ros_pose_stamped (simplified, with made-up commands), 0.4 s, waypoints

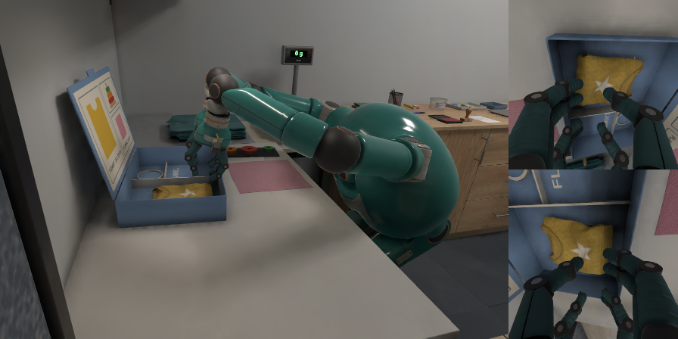R 635 14 877, 22 15 -96, -97 6 -21, 27, tips 0 -22 146, 12 21 147, -12 21 146. L 643 101 878, 20 -17 -97, 97 -8 21, 27, tips 0 23 145, 12 -22 147, -12 -22 147. Base. Camera 732 903 1243, -25 -88 -40, -97 26 4
right_pose: {position: {x: 0.6348, y: 0.0141, z: 0.8770}, orientation: {x: -0.684, y: 0.717, z: -0.024, w: 0.132}}
right_gripper: {position: 0.0265}
right_thumb: {thumb_x: 0.0000, thumb_y: -0.0222, thumb_z: 0.1455}
right_index: {index_x: 0.0115, index_y: 0.0213, index_z: 0.1465}
right_middle: {middle_x: -0.0115, middle_y: 0.0214, middle_z: 0.1463}
left_pose: {position: {x: 0.6433, y: 0.1010, z: 0.8782}, orientation: {x: 0.733, y: 0.668, z: 0.018, w: 0.129}}
left_gripper: {position: 0.0273}
left_thumb: {thumb_x: 0.0000, thumb_y: 0.0228, thumb_z: 0.1453}
left_index: {index_x: 0.0115, index_y: -0.0216, index_z: 0.1467}
left_middle: {middle_x: -0.0115, middle_y: -0.0217, middle_z: 0.1468}
base: {forward: 0.0000, left: 0.0000, turn_left: 0.000}

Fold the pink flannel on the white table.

right_pose: {position: {x: 0.6201, y: 0.0050, z: 0.9136}, orientation: {x: -0.684, y: 0.715, z: -0.033, w: 0.142}}
right_thumb: {thumb_x: 0.0000, thumb_y: -0.0220, thumb_z: 0.1453}
right_index: {index_x: 0.0115, index_y: 0.0212, index_z: 0.1465}
right_middle: {middle_x: -0.0115, middle_y: 0.0215, middle_z: 0.1462}
left_pose: {position: {x: 0.6306, y: 0.1118, z: 0.9159}, orientation: {x: 0.733, y: 0.666, z: 0.028, w: 0.140}}
left_gripper: {position: 0.0270}
left_thumb: {thumb_x: 0.0000, thumb_y: 0.0225, thumb_z: 0.1453}
left_index: {index_x: 0.0115, index_y: -0.0215, index_z: 0.1466}
left_middle: {middle_x: -0.0115, middle_y: -0.0214, middle_z: 0.1468}
base: {forward: -0.0001, left: 0.0002, turn_left: 0.000}
